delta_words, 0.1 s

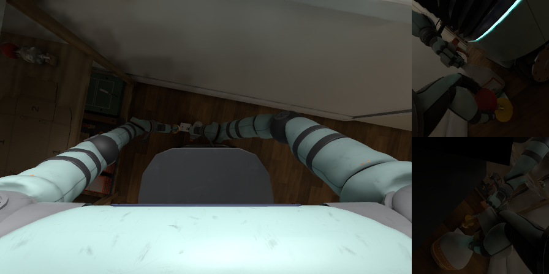R -54 821 21, -1 100 5, -99 -2 15, 20, tips 14 23 104, 15 54 105, 5 57 105. L -198 876 36, 11 99 6, -99 11 4, 44, tips 13 -11 104, 18 -68 105, 4 -68 105. Base. Head 0 62. Camera 1036, 0 100 -1, 100 0 0

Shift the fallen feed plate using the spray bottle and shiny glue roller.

R right 1 up 1 ccw 2 close 15t502531486i502480492m500488495 L right 1 tipaway 0 close 15t503462487i499523495m501514497
